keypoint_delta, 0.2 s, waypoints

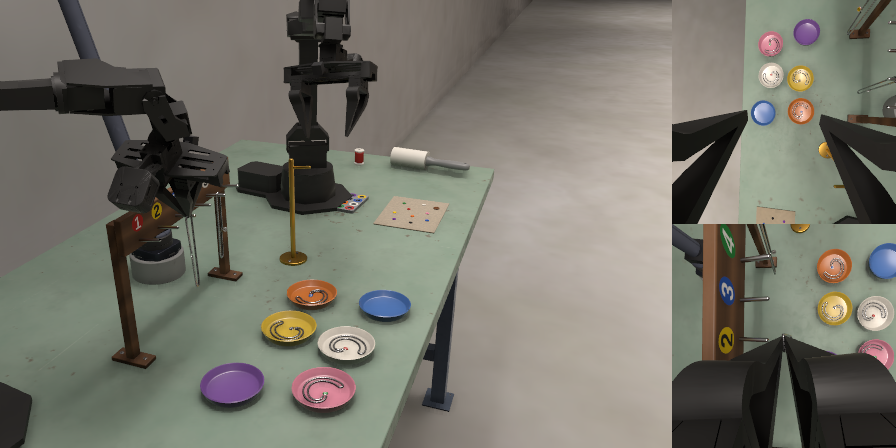R -211 354 826, 5 93 37, 96 6 -26, 2. L -11 278 985, -2 91 -41, -92 14 36, 66. Camera 586, 0 41 91, 100 -1 0

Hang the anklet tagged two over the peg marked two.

R489504505505500499496500501 L500500500504500498496501501
